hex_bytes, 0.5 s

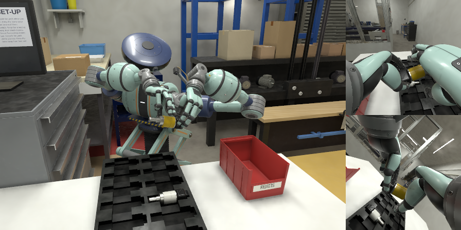R -29 290 756, 10 79 -61, 43 -58 -69, 89, tips 14 -1 124, 22 101 126, 4 106 126, -9 32 71. L 17 307 756, -50 81 -30, -34 13 93, 34, tips 15 -22 124, 23 -71 125, 6 -71 125, -10 -42 56. Camera 558, 0 35 94, 100 1 0

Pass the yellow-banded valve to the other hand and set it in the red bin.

74A80B61A8008008000F48008008007FD7FA80C8027F47F98008008005EE7437618C16E2745CDC800800800800800800800800800800800800
